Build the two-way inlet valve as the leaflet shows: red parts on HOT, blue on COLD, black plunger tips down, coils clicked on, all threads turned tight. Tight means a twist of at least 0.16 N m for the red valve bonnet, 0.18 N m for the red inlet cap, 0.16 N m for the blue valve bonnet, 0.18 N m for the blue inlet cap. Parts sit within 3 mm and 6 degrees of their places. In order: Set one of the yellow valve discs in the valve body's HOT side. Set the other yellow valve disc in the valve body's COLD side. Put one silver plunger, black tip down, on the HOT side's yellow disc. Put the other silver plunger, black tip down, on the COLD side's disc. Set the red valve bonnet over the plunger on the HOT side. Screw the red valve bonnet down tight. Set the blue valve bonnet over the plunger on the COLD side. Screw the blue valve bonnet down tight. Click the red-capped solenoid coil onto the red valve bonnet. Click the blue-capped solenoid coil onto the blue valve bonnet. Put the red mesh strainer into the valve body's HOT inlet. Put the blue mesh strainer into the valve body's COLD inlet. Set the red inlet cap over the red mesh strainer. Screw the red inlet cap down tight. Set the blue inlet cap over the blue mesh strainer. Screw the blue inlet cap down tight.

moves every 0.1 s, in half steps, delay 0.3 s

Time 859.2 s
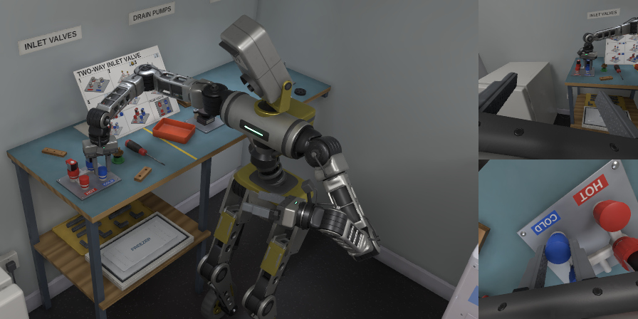C535 R399781621500600500407500464031e429717686 L525714515408507539539534586110e612760530

R498500498500618500500
R498500500500618500500e498496498
R498500500500620500500
R498500500500620500500
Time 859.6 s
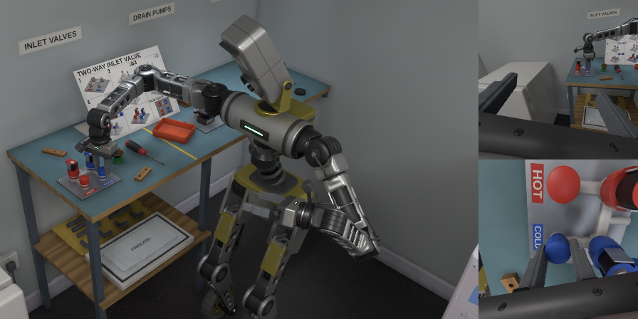C535 R399781621500600500418500558031e429718686 L525714515408507539539534586110e612760530

R498500500500618500500
R496500500500618500500
R496500500500622500500
R498500500500624500500
